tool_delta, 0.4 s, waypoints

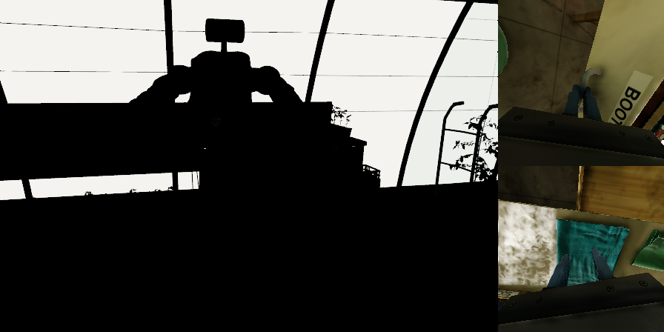R -117 343 1298, -4 100 -3, 84 5 54, 41. L -17 583 1701, 13 82 -56, 19 -58 -79, 10. Base. Camera 1282, 0 23 97, 100 -1 0

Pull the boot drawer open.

R500500500 L499485490501500501497
